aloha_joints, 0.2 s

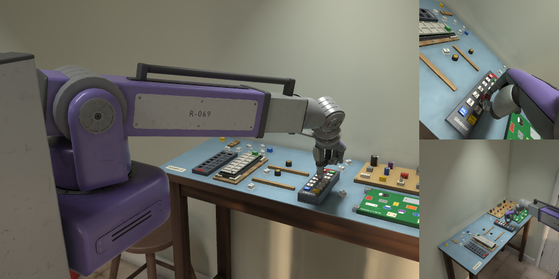R joints 27 78 92 27 -52 -48, 652 -213 59, -3 2 -100, 98 17 -3, 0, tips 16 41 121, 16 64 122, 7 34 80, -8 29 70, -16 30 61. Torso joints 681. Base. Camera -411 -571 559, 78 53 -34, 55 -83 -3
[0.463, 1.368, 0.092, 0.469, -0.916, -0.829, 0.00, 0.016, 0.041, 0.121, 0.016, 0.064, 0.122, 0.007, 0.034, 0.080, -0.008, 0.029, 0.070, -0.016, 0.030, 0.061, 0.681, 0.000, 0.000, 0.000]

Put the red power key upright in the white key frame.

[0.345, 1.374, 0.093, 0.393, -0.894, -0.641, 0.00, 0.016, 0.049, 0.117, 0.017, 0.055, 0.121, 0.007, 0.033, 0.076, -0.008, 0.028, 0.066, -0.016, 0.030, 0.059, 0.681, 0.000, 0.000, -0.001]
